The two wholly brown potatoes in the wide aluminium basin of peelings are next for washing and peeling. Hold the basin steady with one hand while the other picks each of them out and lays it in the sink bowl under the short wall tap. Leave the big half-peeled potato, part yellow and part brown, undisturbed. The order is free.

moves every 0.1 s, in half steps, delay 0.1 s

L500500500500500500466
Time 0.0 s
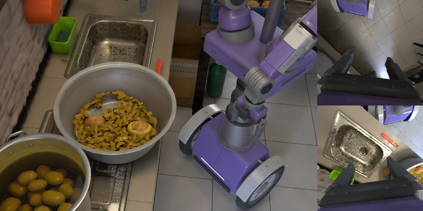C549 R480769621500600500564500423094e546677636 L582788474500600500564500423094e629681507

R491510488496494502500 L484502503502496502500
R477524469490484504500 L462502508502492504500
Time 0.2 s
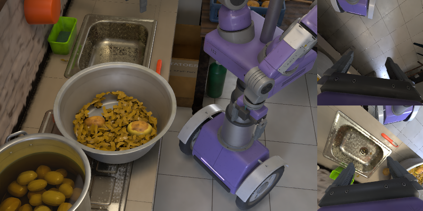C549 R480770620499600499565499424094e545678635 L581788475499600500565501424094e629682507

R464534456486476505500 L439504513504488504500
R460540450484472505500 L421506514504484506500
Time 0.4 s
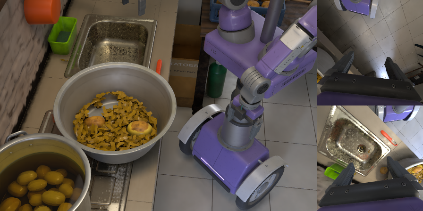C549 R476773615498600494572497430094e541679634 L574788476498600502568503427077e625683506

R459544446482470507500 L413506516506482508500
R459544446482470507500 L411506518506480510500
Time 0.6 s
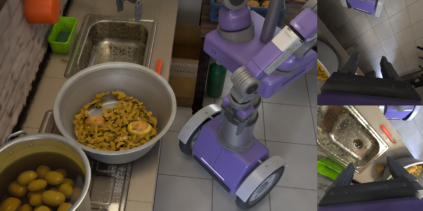C549 R472778609497599487579494439094e536682632 L565789478495600504573506432060e620685504

R460542448482470507500 L409506518506480510500
R461542446480470507500 L407506518506480510500
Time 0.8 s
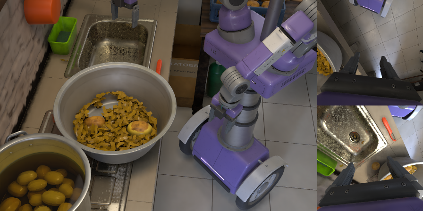C549 R467783603497598480586492449094e531686631 L555790480491599506578510438060e615687503

R461542446480472509500 L405506518506480510500
R462542448482472509500 L407506516506480510500
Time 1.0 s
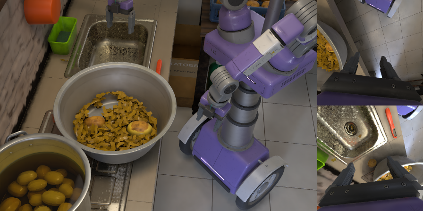C549 R463787597497596473591492460094e525690630 L544790482487599507582515444060e609690502

R462542448482470507500 L411506516506482508500
R461542446482470507500 L413506516506482508500
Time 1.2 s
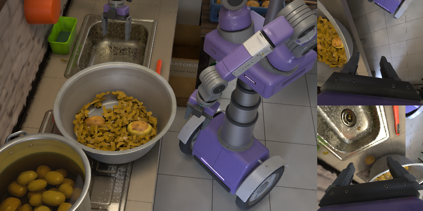C549 R459792592498594466595492471094e520695630 L534791483484598509585518451060e603693502

R464544448482472507500 L423504516504484508500
R466544448482472507500 L436504511502486508500
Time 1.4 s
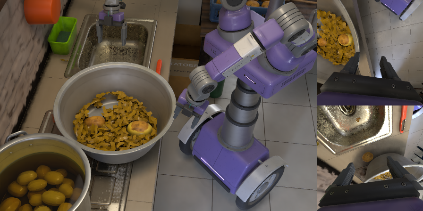C549 R456796587499592461598492480094e517699629 L527791485482598510587521455060e600695502

R470546449482470507500 L452502508502490506500
R472550449482470507500 L462502506
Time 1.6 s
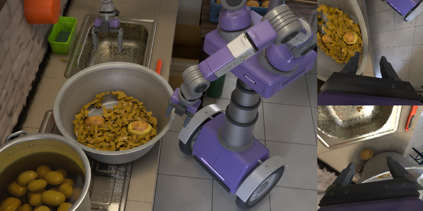C549 R451802580503589454600494494094e509710629 L520792486478597510589524460060e594698503

R474552449482472507500 L476502503
R476554451482474507500
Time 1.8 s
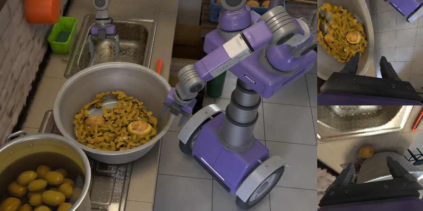C549 R448808574506586449600496506094e505719627 L517792486478597510589524461060e592700503

R480550455486478507500
R484546463492488504500
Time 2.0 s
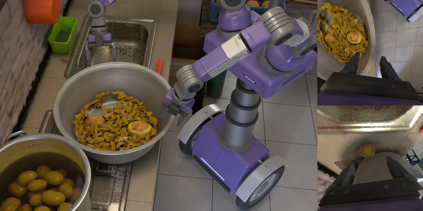C549 R446813569509583445599499515094e501728626 L517792487478597510589524461060e592700503

R491532476496496502500 L500500500
R498514490
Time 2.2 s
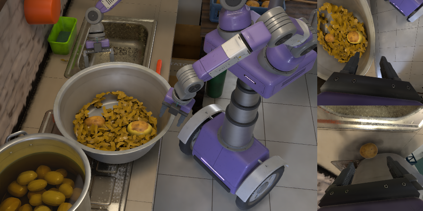C549 R445817567510582444599500517094e500732624 L517792486478597510589524461060e592700503

hold
hold
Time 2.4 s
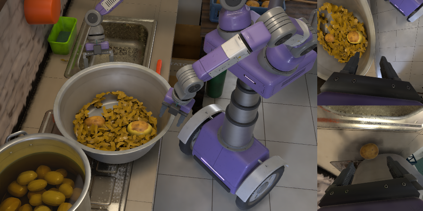C549 R445818566510582443599500517094e500733624 L517792487478597510589524461060e592700503

R500502498 L498504500
R499522488 L492528502500498500500
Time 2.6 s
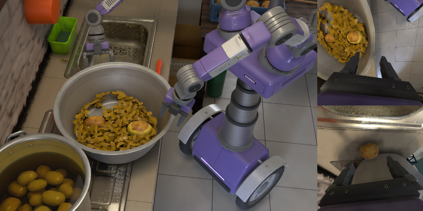C549 R445818566509582443599500516094e500733623 L517792487478597510589524461060e592700503

R501542478 L488554505500498500460
R503556472 L486562505500500500460
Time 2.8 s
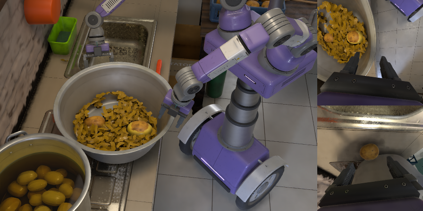C549 R445821565510582443599500516094e499734623 L516796487478597510589524461060e591701503

R503560472 L488552503500500500460
R503554476 L494530502
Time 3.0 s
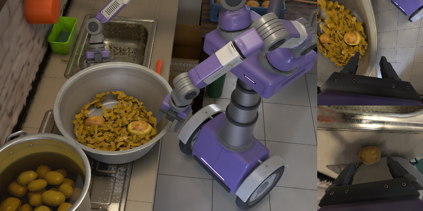C549 R445829561510582443599500517094e498741619 L514804487478597510589524461047e587706502

R505544480 L500508502500500500460
R503534484 L500498502500500500467
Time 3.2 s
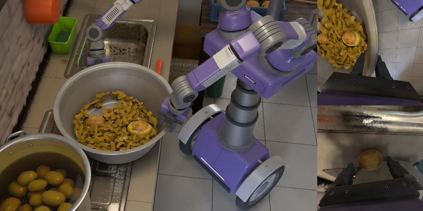C549 R446834558510582443599500517094e498745617 L514805488478597510589524461020e586707502

R501526488
R502514494
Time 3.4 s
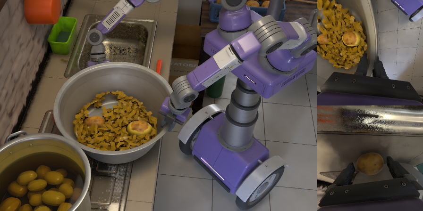C549 R446837557510582443599500517094e498748616 L514805488478597510588524460020e586707501

R500504498
hold
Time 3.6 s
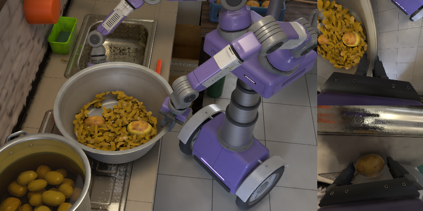C549 R446837557509582444599500516094e498748616 L514805488477597510588525460019e587707501

R500500500500500500460
R500502500500500500460
R500502500500500500460
R500500500
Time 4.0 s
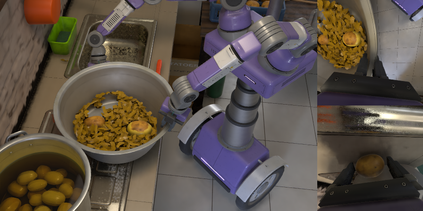C549 R446837557509582444599500516094e498748616 L514805488477597510588525460019e587707501

R500500500500500500461
hold
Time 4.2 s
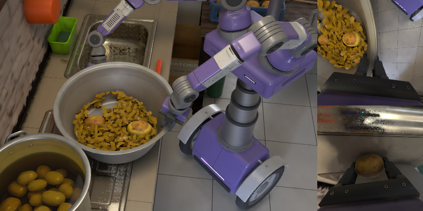C549 R446837557509582444599500516073e498748616 L514805488477597510588525460019e587707501

hold
hold
R499482524
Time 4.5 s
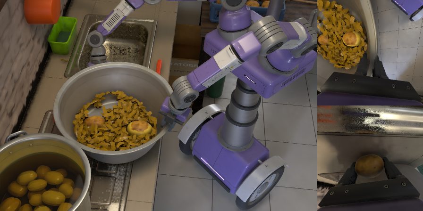C549 R446837557509582444599500516073e498748616 L514805488477597510588525460019e587707501

R500464550
R503456574 L500498500500496498500
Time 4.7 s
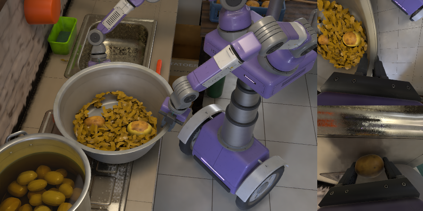C549 R446834562509582444599500516073e498744620 L514805488477597510588525460019e587707501

R508462590500502500500
R511478600504512498500
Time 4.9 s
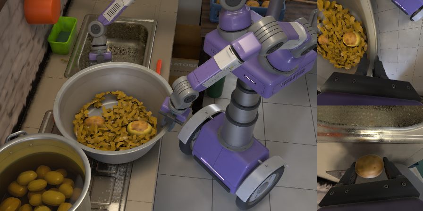C549 R447830571508582444599501516073e499738627 L514805488477597510588525460019e587707501

R513498604506522498500
R515514605508526498500 L500498498
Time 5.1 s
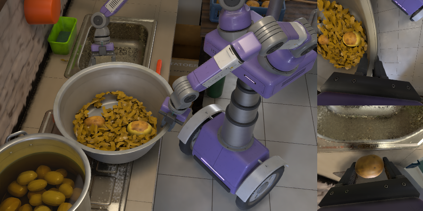C549 R448829583505583445600499507073e501734634 L514805488477597510588525460019e587707501

R515522607510528498500
R517528605510530498500
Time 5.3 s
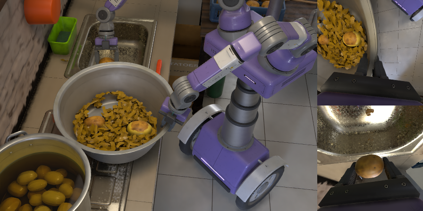C549 R450831591501585447600499500073e502732638 L514805488477597510588525460019e587707501

R517530603510532498500
R517534601510532498500
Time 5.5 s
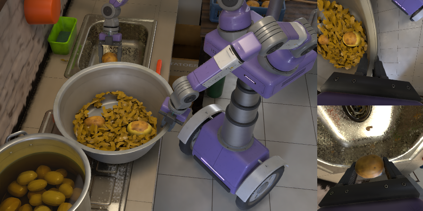C549 R452835606494587451599498485073e506729646 L514805488477597510588525460019e587707501

R517540599510530498500
R514546597508530500500
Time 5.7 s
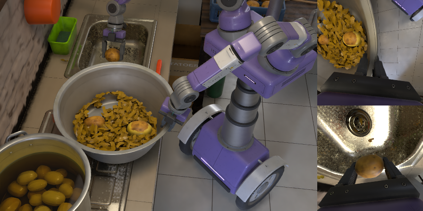C549 R454839617489589455596498473073e507730651 L514805488477597510588525460019e587707501

R514554595508530500500
R514564587510528498500
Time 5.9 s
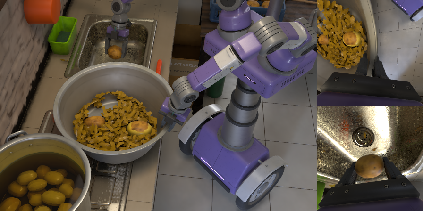C549 R455845627485590459593499462073e509732655 L514805488477597510588525460019e587707501

R514570577508526498500
R511574560506518500500
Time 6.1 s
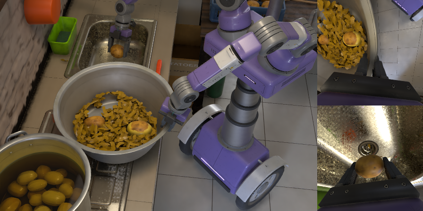C549 R457853636482591464588499453073e510737658 L514805488477597510588525460019e587707501

R508576542
R503568522502502500500
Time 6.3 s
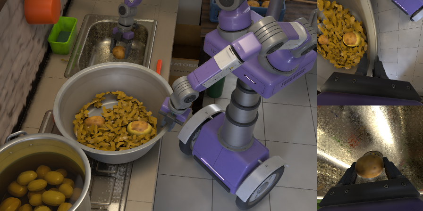C549 R458862641481592466587500450073e510745660 L514805488477597510588525460019e587707501

R502554510
R502538504
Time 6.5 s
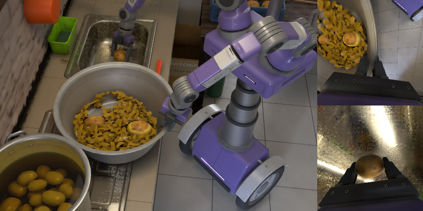C549 R458868642481592466587500450073e510751660 L514805488477597510588525460019e587707501

R500526502
R498512500
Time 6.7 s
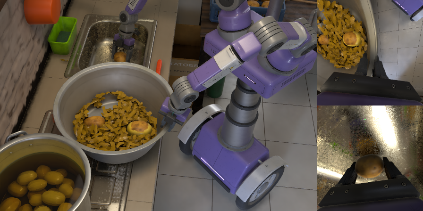C549 R458871642481592466586500450073e510754660 L514805488477597510588525460019e587707501

hold
hold
